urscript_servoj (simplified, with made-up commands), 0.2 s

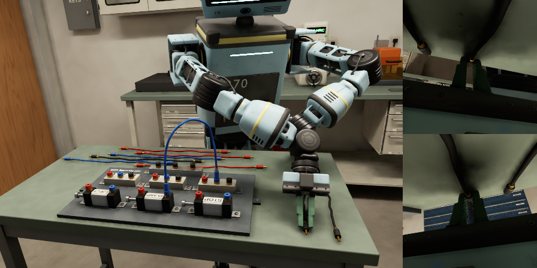R joints 96 -1 -115 53 -132 66 -77, 674 -73 18, 62 -31 -72, 45 90 0, 12. L joints 102 15 -120 95 -62 88 47, 287 115 20, -63 30 -71, -44 -90 0, 12. Torso joints 478. Base. Camera 1205 -428 478, -92 19 -34, 22 97 -6
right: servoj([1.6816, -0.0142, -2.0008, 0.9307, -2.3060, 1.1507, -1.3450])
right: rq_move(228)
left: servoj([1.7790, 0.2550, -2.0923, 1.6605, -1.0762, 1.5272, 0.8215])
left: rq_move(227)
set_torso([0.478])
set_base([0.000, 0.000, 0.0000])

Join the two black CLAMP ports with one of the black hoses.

right: servoj([1.7393, 0.0094, -1.9404, 0.9769, -2.2074, 1.2267, -1.3814])
right: rq_move(255)
left: servoj([1.8536, 0.2719, -2.0561, 1.7483, -1.0911, 1.5336, 0.8313])
left: rq_move(255)
set_base([0.000, 0.000, -0.0002])
